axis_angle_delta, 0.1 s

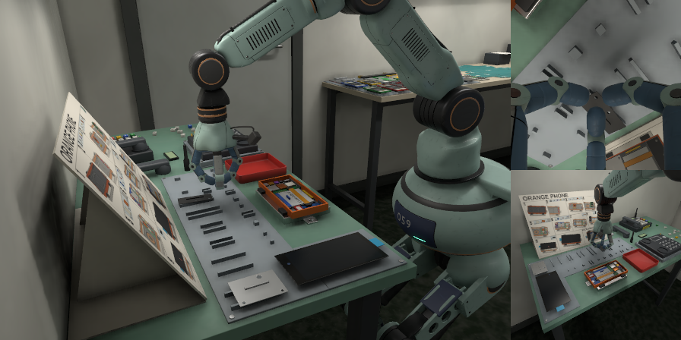R 538 -71 46, 0 0 -100, 95 32 0, 15, tips 0 -16 133, 13 8 133, -13 8 133. Base. Camera 739 673 394, -33 -86 -38, -92 38 -4

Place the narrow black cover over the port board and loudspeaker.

position: 2.3 -1.2 0.0; rotation: 0.00 0.00 1.00 8.6; gripper: 1.4; thumb: 0.0 0.0 0.0; index: -0.1 0.0 0.0; middle: 0.0 0.0 0.0
base: 0.0 0.0 0.0
